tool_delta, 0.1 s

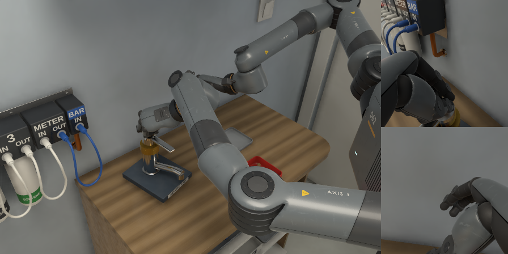R 13 607 923, -61 79 -11, -48 -25 84, 67, tips 17 5 123, 27 88 125, 6 88 125, -16 88 121. L -105 607 786, -21 85 49, 95 5 32, 0, tips 17 -40 123, 24 -52 124, 6 -49 122, -13 -41 61. Base. Camera 796, 1 61 79, 100 -2 0

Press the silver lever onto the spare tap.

R500501502500500500499t500499500i500500500m500500500r500500500 L495501509499499500500t501497499i500502499m500499501r500500499 B500500500
